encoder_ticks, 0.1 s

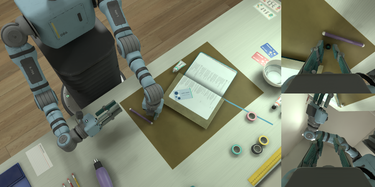R joints 37 10 68 -76 93 -103, 469 -55 175, -1 100 8, -88 3 -48, 32. L joints 68 -14 29 -5 -97 -43, 548 87 24, 0 0 -100, -82 -57 0, 28. Torso joints 214. Camera 826 -178 1084, -34 25 -91, 61 79 -1
2467,2165,2827,1186,3108,878,32,2822,1888,2373,1987,941,1561,28,214

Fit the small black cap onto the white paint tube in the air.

2467,2165,2827,1186,3108,877,32,2822,1888,2373,1987,941,1561,28,214
